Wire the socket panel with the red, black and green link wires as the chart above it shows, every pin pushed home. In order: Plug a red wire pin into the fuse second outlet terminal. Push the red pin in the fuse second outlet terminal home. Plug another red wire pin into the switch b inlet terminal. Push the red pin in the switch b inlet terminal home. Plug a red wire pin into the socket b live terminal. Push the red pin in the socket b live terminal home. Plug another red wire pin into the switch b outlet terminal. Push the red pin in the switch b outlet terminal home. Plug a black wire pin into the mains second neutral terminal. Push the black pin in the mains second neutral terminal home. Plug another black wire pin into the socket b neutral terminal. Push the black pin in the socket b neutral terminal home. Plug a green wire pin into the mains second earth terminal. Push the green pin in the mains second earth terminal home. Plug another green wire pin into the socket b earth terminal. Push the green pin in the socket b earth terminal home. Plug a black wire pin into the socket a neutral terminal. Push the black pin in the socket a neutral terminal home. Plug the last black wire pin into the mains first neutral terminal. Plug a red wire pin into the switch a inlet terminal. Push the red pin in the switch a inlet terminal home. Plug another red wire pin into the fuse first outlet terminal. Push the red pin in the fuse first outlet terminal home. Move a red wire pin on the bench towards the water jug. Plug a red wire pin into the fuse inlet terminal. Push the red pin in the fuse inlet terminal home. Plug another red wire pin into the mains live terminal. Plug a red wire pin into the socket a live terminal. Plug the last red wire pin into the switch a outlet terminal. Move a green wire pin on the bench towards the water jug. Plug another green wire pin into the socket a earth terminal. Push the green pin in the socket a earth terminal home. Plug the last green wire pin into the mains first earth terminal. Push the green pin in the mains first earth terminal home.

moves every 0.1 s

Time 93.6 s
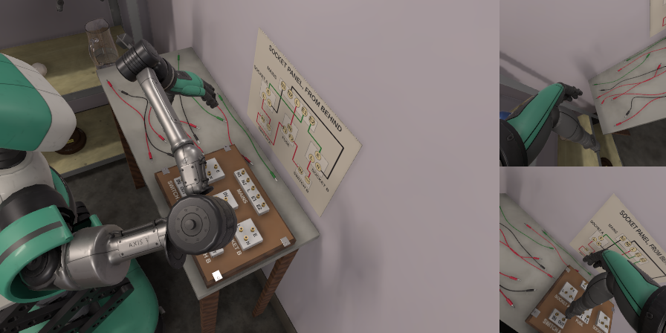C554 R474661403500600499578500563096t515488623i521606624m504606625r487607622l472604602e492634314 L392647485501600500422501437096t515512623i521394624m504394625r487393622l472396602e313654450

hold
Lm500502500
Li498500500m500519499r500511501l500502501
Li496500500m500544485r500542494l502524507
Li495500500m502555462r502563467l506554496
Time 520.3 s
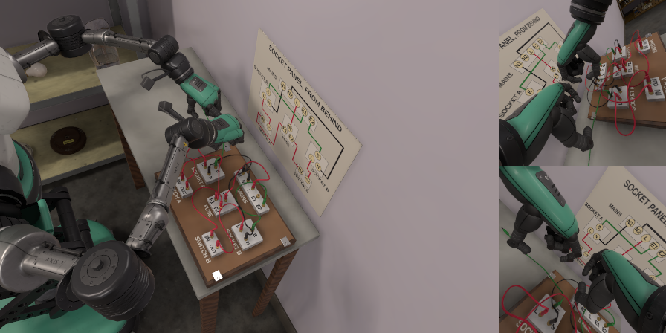C554 R499688403514598516570478568005t517532606i518562608m506544575r490540566l479539559e461638294 L485688422516598493412517544036t515488612i515418613m506456575r490459566l479461559e383666471

R483501552495503505500e507486560 L475501549501491504500
R484502551495503506500e503490560 L475500549501491504500
R483503551494503506500e499494561 L475501549500491503500
R484503551494503505500e495498561 L476501549500491503500
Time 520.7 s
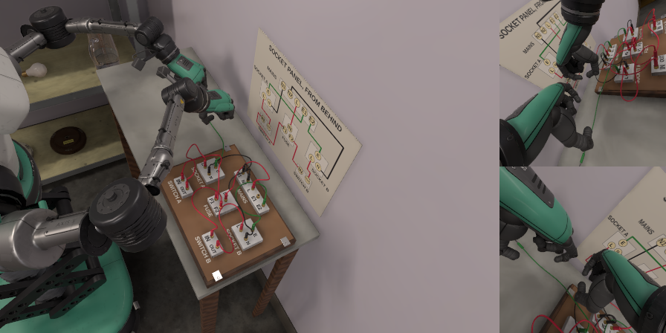C554 R491689424506600507574491566005t517532606i518562608m506544575r490540566l479539559e462634319 L473688442512599496406513532036t515488612i515418613m506456575r490459566l479461559e368666479

R485503547495503505500e492502555 L476501549501491504500
R488502540496503504500 L475501549501491504500
R491501528498502503500 L475500548501490503500
R493500518499501502500 L475501548500490503500
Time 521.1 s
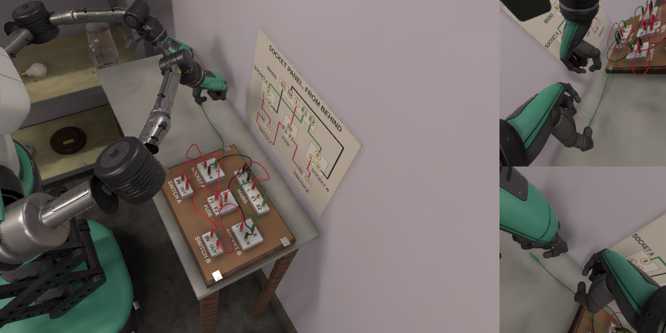C554 R486690439501600500577499564005t517532606i518562608m506544575r490540566l479539559e458635339 L464689460509600498402509520036t515488612i515418613m506456575r490459566l479461559e355666482

R497500508 L476500548500491503500e475496504
L476500549501491504500e476495503
L475500549501491504500e478496502
L475502548501491503500
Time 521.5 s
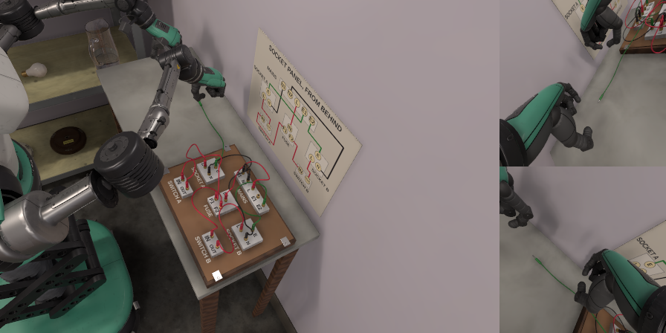C554 R484690443499600500577501563005t517532606i518562608m506544575r490540566l479539559e457636342 L451689483504600499400504505036t515488612i515418613m506456575r490459566l479461559e345665484

L478500545501491502500
L481501539501492503500
L486500528500494502500
L491500518500497501500
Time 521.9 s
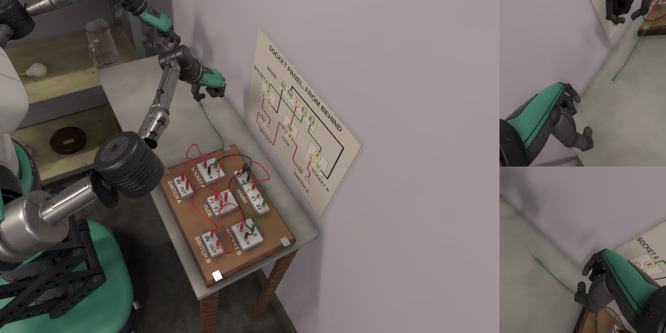C554 R484690443500600500577500564005t517532606i518562608m506544575r490540566l479539559e457636341 L442690499501600499400501494036t515488612i515418613m506456575r490459566l479461559e339665484

L495499509501498501500
hold
hold
hold
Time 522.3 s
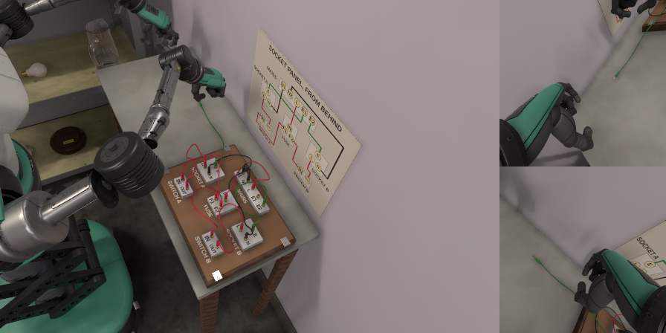C554 R485690443500600500577500564005t517532606i518562608m506544575r490540566l479539559e457636341 L441690501500600500400500492036t515488612i515418613m506456575r490459566l479461559e339665484

hold
hold
L501500499
hold
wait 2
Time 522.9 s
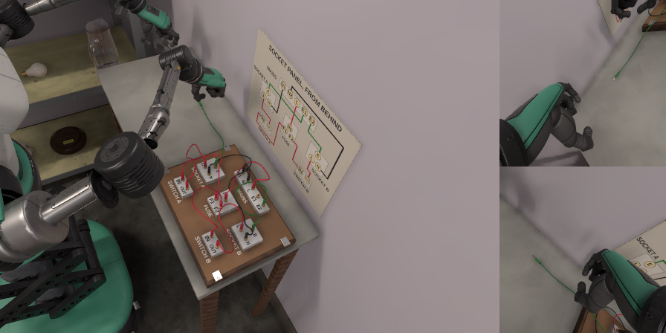C554 R485690443500600500577500564005t517532606i518562608m506544575r490540566l479539559e457636341 L441690501500600500400500492036t515488612i515418613m506456575r490459566l479461559e339665484

R498504503500501500500 L496500506
R497509508500502500500 L493500513
R495517514501504500500 L491500517499500499500
R493523520501506500500 L492500515
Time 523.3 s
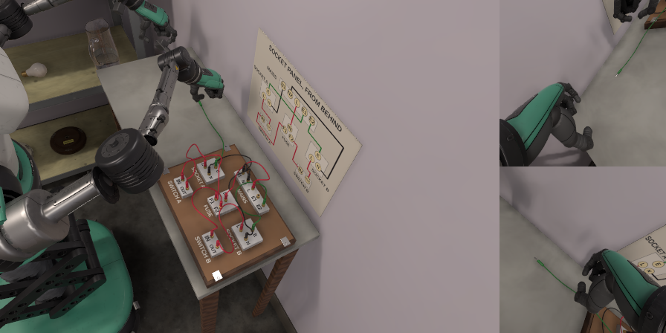C554 R483695447499600501580500560005t517532606i518562608m506544575r490540566l479539559e456638345 L438690506501600500400500492036t515488612i515418613m506456575r490459566l479461559e337665483

R490530525502508501500 L494500510
R489534529502509501500
R489537531502509500500e489535534
R489536530502509500500e488542532
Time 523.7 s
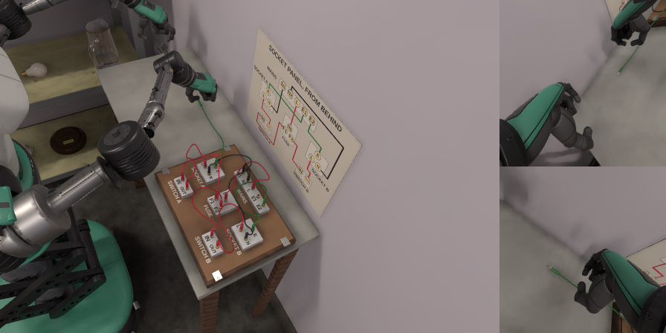C554 R478710459498600503587500550005t517532606i518562608m506544575r490540566l479539559e451647358 L437690508501600500400501492036t515488612i515418613m506456575r490459566l479461559e337665483

R490534526502508500500e486540528
R492528521502506500500e485534523
R494522514502504500500e489529516
R497516508501503500500e492521509
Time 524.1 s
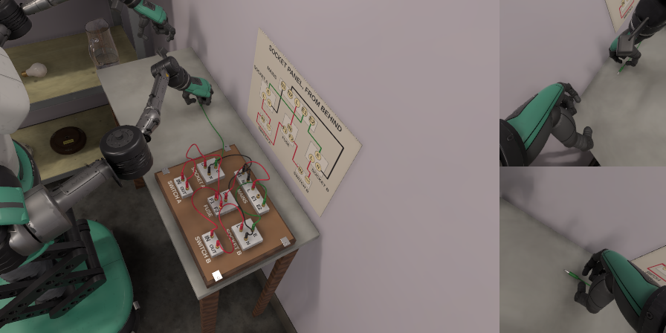C554 R475720467498600505590500543005t517532606i518562608m506544575r490540566l479539559e446663368 L437690508501600500400501492036t515488612i515418613m506456575r490459566l479461559e337666483

R499509504e495513504
R500505501e499508501
hold
hold
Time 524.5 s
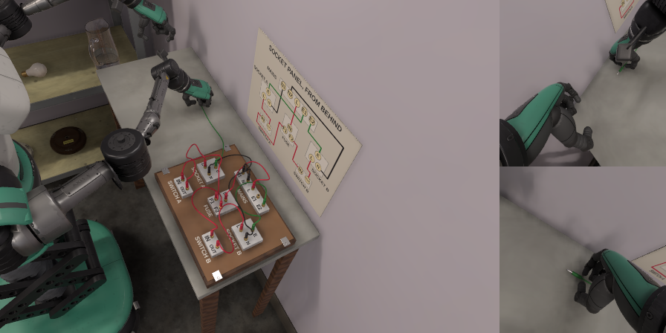C554 R475723467498600505591500542005t517532606i518562608m506544575r490540566l479539559e444667369 L437690508501600500400500492036t515488612i515418613m506456575r490459566l479461559e337666483

hold
R500500500
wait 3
R501501501
R503504503
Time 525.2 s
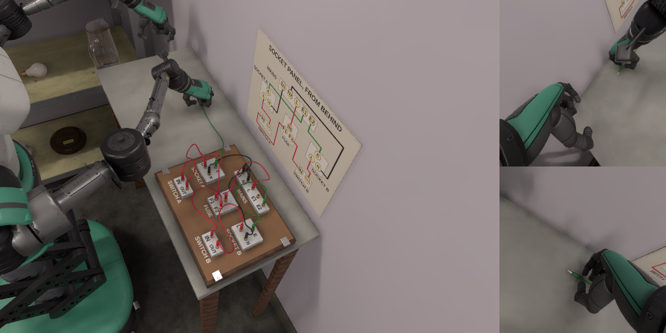C554 R475723468498600505591499542005t517532606i518562608m506544575r490540566l479539559e444667369 L437690507501600500400500492036t515488612i515418613m506456575r490459566l479461559e337666483

R504507504501499500500e496510503
R504508504e496512503
R505508502
R503507501
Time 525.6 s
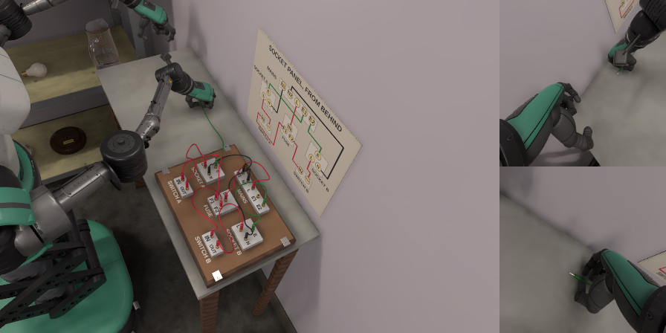C554 R477726469498600506590499543005t517532606i518562608m506544575r490540566l479539559e442671371 L437690508500600499400500492036t515488612i515418613m506456575r490459566l479461559e337666483

R502505501
R500503501
R500502500
Rt500500501
hold
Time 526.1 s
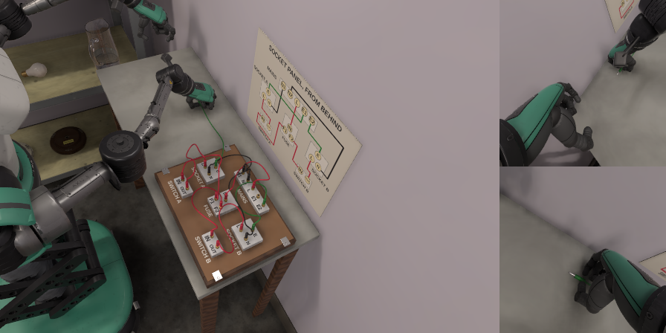C554 R477727469498600506590499543005t517533606i518561607m506544575r490540566l479539559e441671371 L437690507501600500400501492036t515488612i515418613m506456575r490459566l479461559e337666483

hold
R500501500t500504501i500496501
hold
R500501500t500504500i500495500
R500501500i500495500
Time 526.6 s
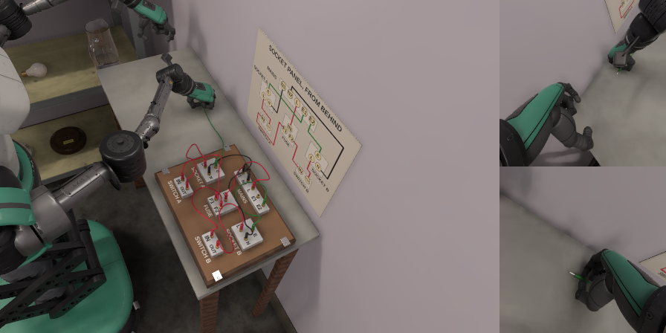C554 R477727469498600506590499543000t517536606i518558608m506543575r490540566l479539559e441671371 L437690507501600500400500492036t515488612i515418613m506456575r490459566l479461559e337666483

Ri500495500
Rt500497500i500499500
Rt500500499i500499499m500500499
Rt501503498i501497498m500500497r500500497l500500498
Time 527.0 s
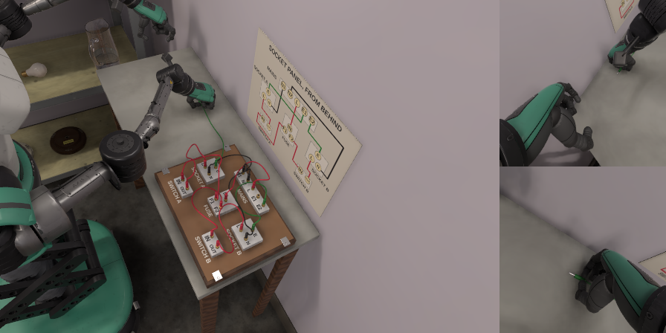C554 R478727469498600506590499543000t517536606i519555607m506543574r490540566l479539559e441671371 L437690507501600500400500492036t515488612i515418613m506456575r490459566l479461559e337666484

Rt501505497i501495497
Rt501504498m500500497r500500497l501500497
Rt501505498i501495498m500500497r500500497 L501500499500501500500t501497496i501503496
R500497500t500504499m500500497l501501498 L504500495t502492494i502509494e502496500
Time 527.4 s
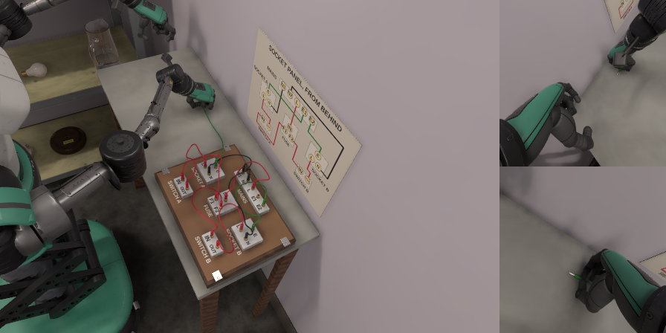C554 R477727469498600506590499543000t518537605i519554607m506544570r490540562l479539556e441671371 L438690507501600499400500493033t515487610i516420611m506456575r490459566l479461559e337666484

R500494499m500500497r500500497l500500498 L509501489500502498500t502488495i502512495
R502488495499499499500t500505498i500495497m500500497l500500498 L517502480500504496500t501489498i501511499
R505483490498499498500i501494497m500500497r500501497l500500498 L523505471499506495500t501490499i501511500
R509478481496498497500 L529505464499507494500t501493500i500505500
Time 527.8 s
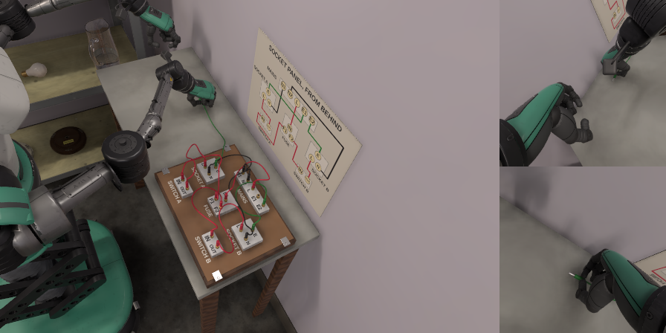C554 R479722467500600504590498544000t517537605i519554607m507544566r490541559l479540554e444669369 L446691498506600499400506499013t517473606i517434608m506456575r490459566l479461559e339666484

R513475473493497496500i501494497m500500497r500501497l500501498 L533505460499507494500i501505500
R517474464491496494500 L535506458499507493500t500496500i500504500
R519473460490495493500 L535506458499508493500t499505499i500503499m500500499e521504498
R520473458490495493500t501505498m500501499r500501499l500501499e522488468 L534506459499508493500t500503500i500502500m500500499
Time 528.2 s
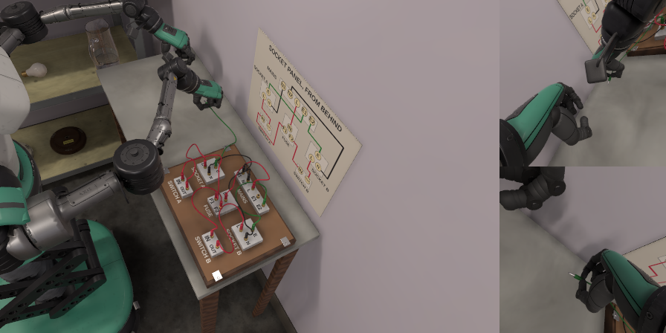C554 R487711452510599492587495550000t517537605i519554608m507544564r490541557l478541552e454662359 L462694481515599497402515510010t517472606i518438608m506456574r490459566l479461559e348668483

R519473458490495493500e519488469 L534505459499508492500t500498500m500501500
R519473458490496493500e516485470 L534507458499508492500t501497500m500500501
R520474458489496493500m500501499r500501499e513483470 L534507459499507493500t500496500
R520475458489495494500e511483470 L531505463499507493500t500499499i500502499m500499500r500500499
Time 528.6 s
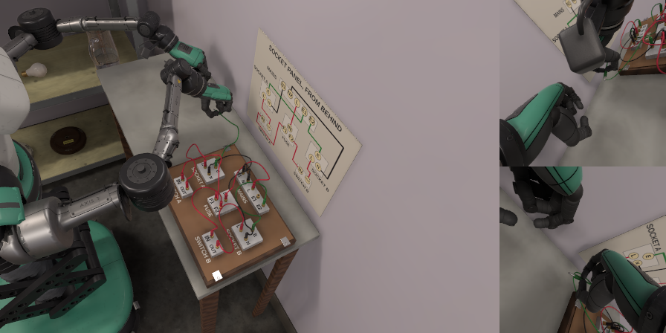C554 R496700434521596480583494556000t517537605i519554608m507545563r490542556l478541551e461657345 L477696465524597493405525521006t517469606i518438608m506457574r490459566l479461559e359671481

R520476458489495493500 L527504468500506494500t500499500i500500499r500501500
R520480457489495493500 L519503476500504496500t500499500
R521486455489496493500 L512502484500503497500i500499500
R522492453490496493500e506491464 L506500492
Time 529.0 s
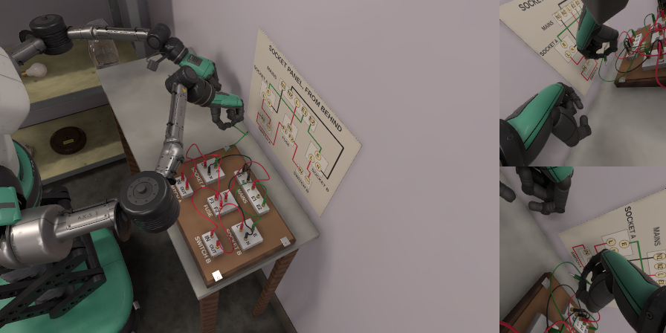C554 R506693415533589468578494562000t517537605i519554608m507545562r490543556l478541551e466652332 L485698456529595492408530526005t517468606i518438607m506456574r490460566l479461559e367673479

R522496453490495493500 Lr500499500
R522498452490495493500
R523500452489496493500
R523500452489496493500
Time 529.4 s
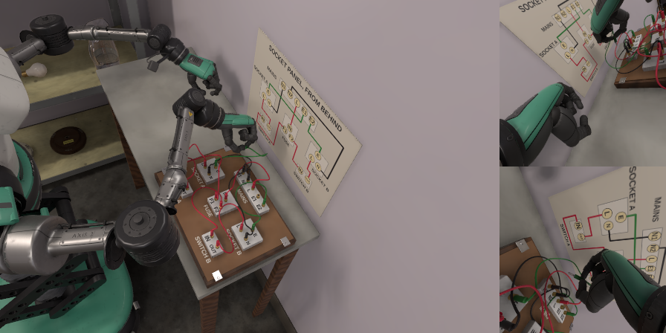C554 R516692395544579458573495569000t517537605i519554608m507545562r490543556l478541551e468650315 L485698456529595492408530526005t517468606i518438607m506456574r490460566l479461559e367673479

R523501452490495493500e497499462
R522503453490495493500e495499463
R521506456490496493500
R517513464491496494500
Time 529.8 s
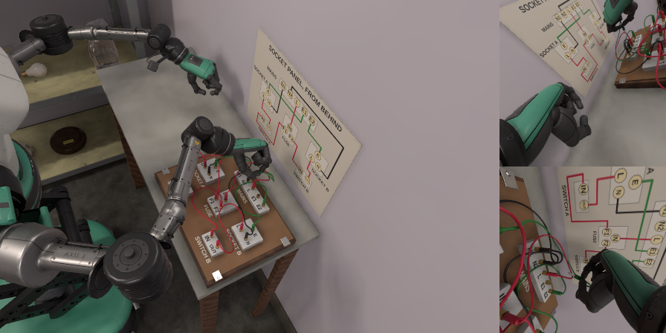C554 R526693376555568451568498574000t517537605i519554608m507545562r490543556l478541551e466651300 L485697456529595492408530526005t517468606i518438607m506456574r490460566l479461559e367673479

R513520472492497495500
R508521483495498496500
R504520491497499498500
R501514496
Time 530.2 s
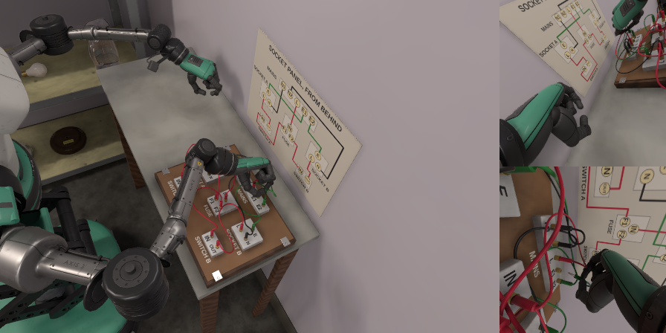C554 R530702369560562449565500576000t517537605i519554608m507545562r490543556l478541551e466655294 L485698456529595492408530526005t517468606i518438607m506456574r490460566l479461559e367673479

R500508499499500499500
hold
hold
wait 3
R502500500
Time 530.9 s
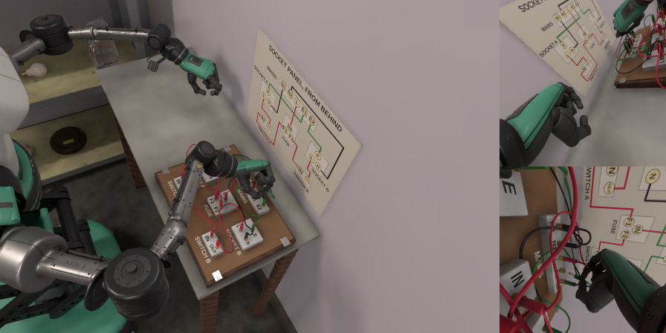C554 R530703369560561448565500576000t517537605i519554608m507545562r490543556l478541551e466656294 L485698456529595492408530526005t517468606i518438607m506456574r490460566l479461559e367673479

R504500499
R505501499
R505501499
R504502500
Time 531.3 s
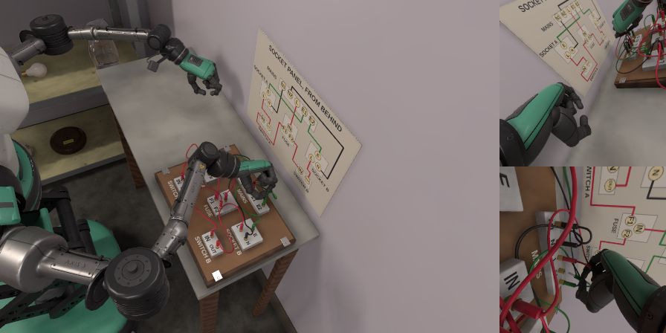C554 R531703369560561448565500576000t517537605i519554608m507545562r490543556l478541551e466656295 L485698456529595492408530526005t517468606i518438607m506456574r490460566l479461559e367673479

R502502500
hold
hold
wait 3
R499501499
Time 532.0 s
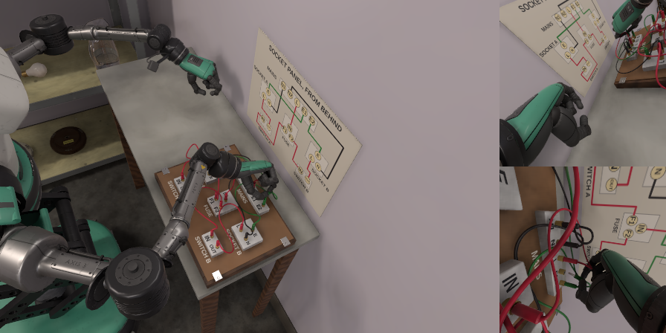C554 R532704369560561448565500576000t517537605i519554608m507545562r490543556l478541551e466656295 L485698456529595492408530526005t517468606i518438607m506456574r490460566l479461559e367673479

R498503499
R498505499
R498506499e500499500
R498506500
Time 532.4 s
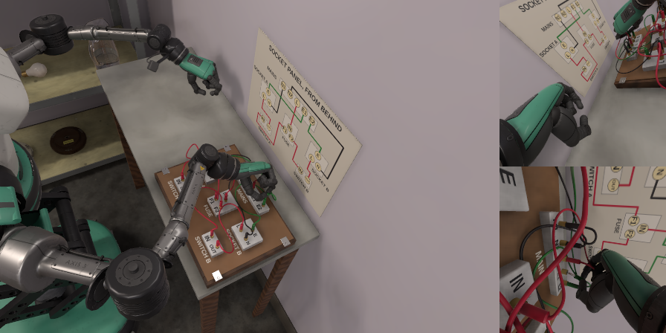C554 R532705369560561448565500576000t517537605i519554608m507545562r490543556l478541551e466657295 L485698456529595492408530526005t517468606i518438607m506456574r490460566l479461559e367673479

R497506501501500501500
R496505501502499501500
R496502501504499501500
R495499502507499502500
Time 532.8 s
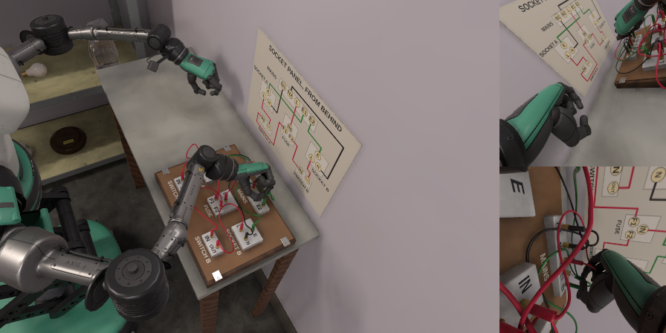C554 R530706370560563451565498576000t516537605i519554608m507545562r490543556l478541551e466657294 L485698456529595492408530526005t517468606i518438607m506456574r490460566l479461559e367673479

R493498503510499503500
R492497504512499503500
R492497504512499503500
R493498504510499503500
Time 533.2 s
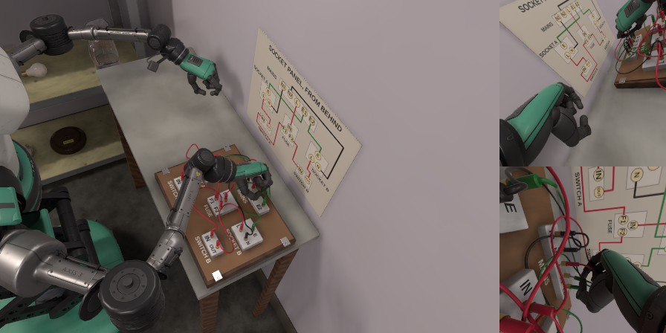C554 R528705371557572461564489576000t517537606i519554608m507545562r490543556l478541551e464658289 L485698456529595492408530526005t517468606i518438607m506456574r490460566l479461559e367673479

R494499504507499502500
hold
hold
hold
